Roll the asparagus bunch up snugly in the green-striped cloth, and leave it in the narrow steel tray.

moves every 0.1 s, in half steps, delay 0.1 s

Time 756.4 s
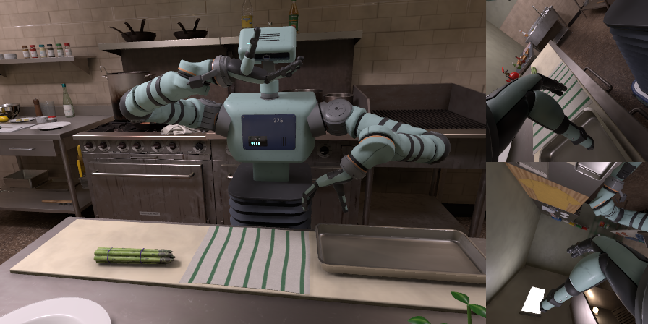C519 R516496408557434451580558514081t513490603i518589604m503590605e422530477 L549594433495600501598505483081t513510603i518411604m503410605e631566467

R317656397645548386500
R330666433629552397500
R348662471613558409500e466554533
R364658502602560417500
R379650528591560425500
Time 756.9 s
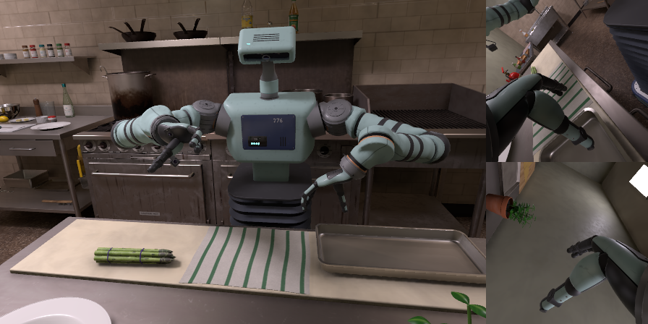C519 R464545381485540409581453466081t513490603i518589604m503590605e409552485 L549594433495600501598505483081t513510603i518411604m503410605e631566467

R400640550581560435500
R417624563573558445500e481526528
R430606569565554455500e485526525
R444588570556548463500e488518521
R456570566548542472500e489514518
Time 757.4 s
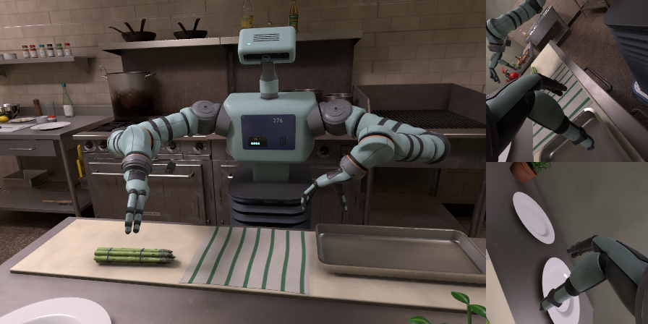C519 R439582397489594469521471407081t513490603i518589604m503590605e402560494 L549594433495600501598505483081t513510603i518411604m503410605e631566467

R466552558539536480500e492510514
R475538548530528486500e496508509
R482524534520520490500e497506507
R492512520511512496500e500504502
R498502509506504499500
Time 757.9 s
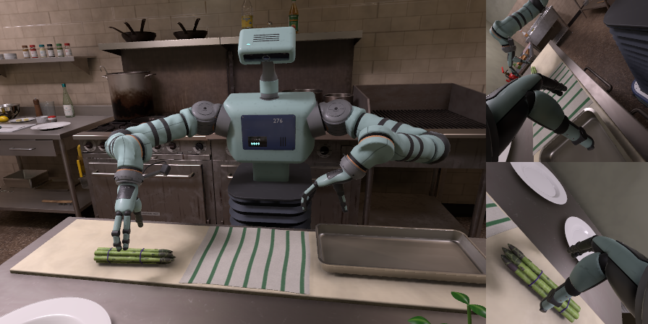C519 R431595410500600499492499400081t513490603i518589604m503590605e399563499 L549594433495600501598505483081t513510603i518411604m503410605e631566467

R501498504502500500500
hold
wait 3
R501494504
R501492504
hold
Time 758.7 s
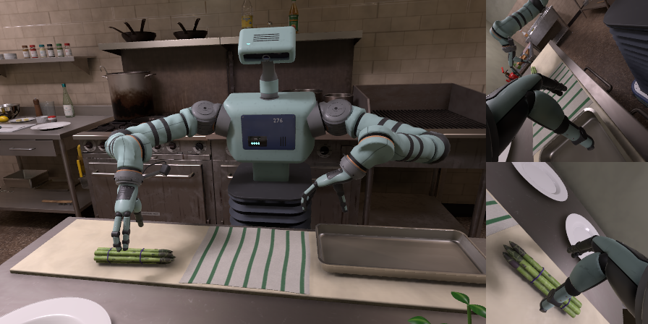C519 R431595411500600500491500400081t513490603i518589604m503590605e399563499 L549594433495600501598505483081t513510603i518411604m503410605e631566467

hold
hold
R500524502t500505501i500495501m500495500 Lt500495501i500505501m500505500
R499552504500502500500t500510501i500490501m500489500 Lt500490501i500510501m500511500
R499554504t500511501i500488501m500488500 Lt500489501i500512501m500512500
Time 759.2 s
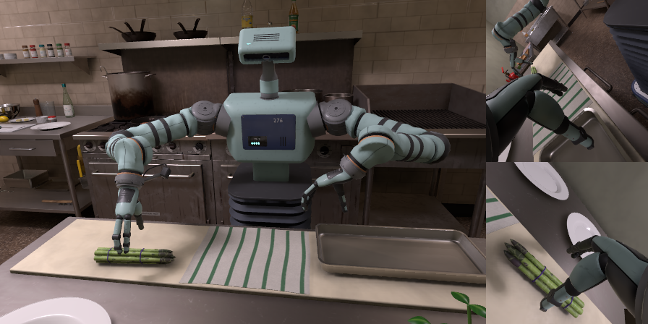C519 R431599411500600500491500400081t513492604i518586605m503587605e399564500 L549594433495600501598505483081t513508604i518414605m503413605e631566467

R498546502t500511500i500490500m500488500 Lt500487500i500512500m500512500
R498542502t500506500i500497500m500499500 Lt500488500i500511500m500512500
R501536504t500501500m500499500 Lt500489500i500511500m500512500
R502518502t500503500i500499500m500499500 Lt500496500i500502500m500502500
R500504502t500511500i500493500m500495500 Lt500489499i500506499m500503499
